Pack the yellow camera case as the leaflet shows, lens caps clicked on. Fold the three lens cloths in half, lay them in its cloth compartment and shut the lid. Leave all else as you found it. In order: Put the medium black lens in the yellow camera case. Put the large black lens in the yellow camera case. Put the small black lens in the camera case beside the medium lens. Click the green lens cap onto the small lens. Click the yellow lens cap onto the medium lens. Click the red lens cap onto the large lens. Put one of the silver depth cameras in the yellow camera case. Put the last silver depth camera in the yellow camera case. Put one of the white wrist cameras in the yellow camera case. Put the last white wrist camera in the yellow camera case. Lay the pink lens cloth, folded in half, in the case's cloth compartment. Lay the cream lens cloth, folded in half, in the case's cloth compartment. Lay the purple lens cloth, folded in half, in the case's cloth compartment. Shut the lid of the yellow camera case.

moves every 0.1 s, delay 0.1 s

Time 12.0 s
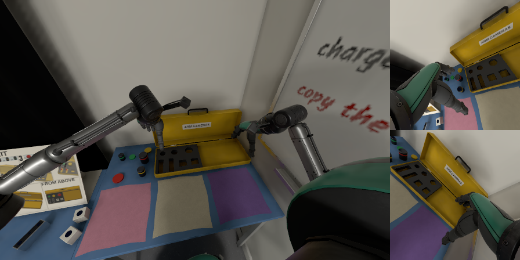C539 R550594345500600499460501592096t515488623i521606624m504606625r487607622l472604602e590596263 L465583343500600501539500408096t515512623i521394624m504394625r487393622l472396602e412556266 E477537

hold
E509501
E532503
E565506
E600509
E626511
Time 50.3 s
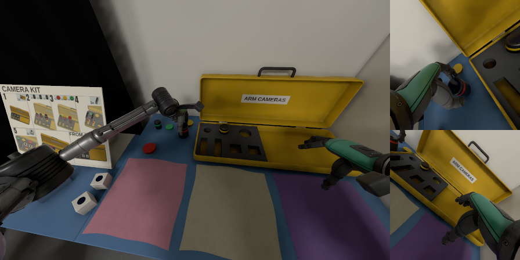C543 R583584300497598520497479598096t515488623i521606624m504606625r487607622l472604602e591595202 L482597358500600501487501401058t515489624i523416626m506416625r490460566l478461559e410562285 E508530

Lt500496500i500504500m500505500
Lt500496500i500505500m500505500
Lt500496500i500505500m500505500
Li500505500m500499500
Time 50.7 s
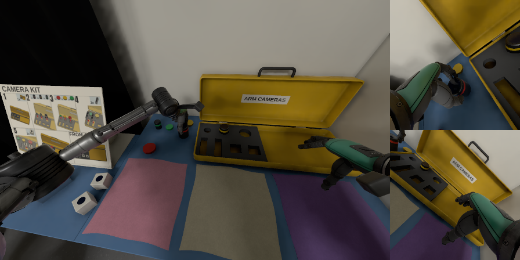C543 R583584300497598520497479598096t515488623i521606624m504606625r487607622l472604602e591595202 L482597358500600501487501401049t515485624i523421626m506421625r490460566l478461559e410562285 E508530

Lt500496500i500505500m500499500
Lt500498500i500502500m500502500
Lt501490499i500505499m500507499r500499498l501499499
Lt501482497i499510498m500510498r500500497l501499497
Lt502479496i499511498m500510498
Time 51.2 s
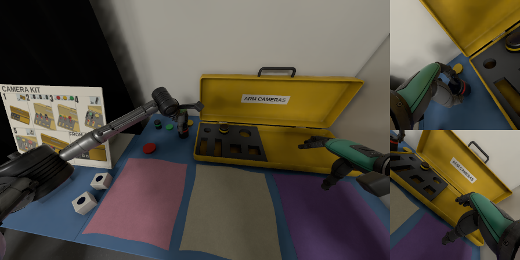C543 R583584300497598520497479598096t515488623i521606624m504606625r487607622l472604602e591595202 L482597358500600501487501401044t515482624i524423625m506422625r490460565l479461559e411562285 E508530

Lt502478495i499512498m500511497r500500497
Lr500500497l500500498
Ll500500498
Lr500500497l500500498
L500495500l500499498
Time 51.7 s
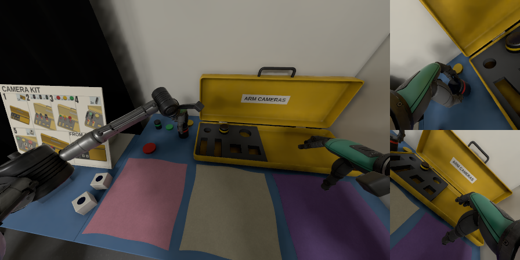C543 R583584300497598520497479598096t515488623i521606624m504606625r487607622l472604602e591595202 L482597358500600501487501401043t515481624i524424625m507423625r490460561l479460555e411562285 E508530

L500486500
L502477500r500499497l500499498
L505475500
L511476499
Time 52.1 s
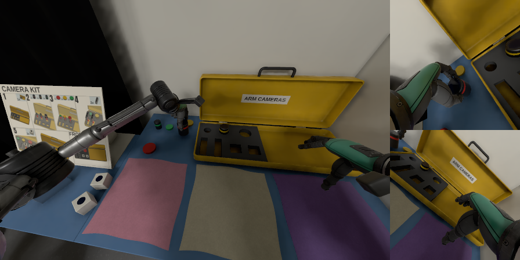C543 R583584300497598520497479598096t515488623i521606624m504606625r487607622l472604602e591595202 L483591358500600501487501401043t515481624i524424625m507423625r490459558l478459553e411561286 E508530

L518477498r499499499l500499498
L526478497
L532481496500500501500
L537486496r500498499
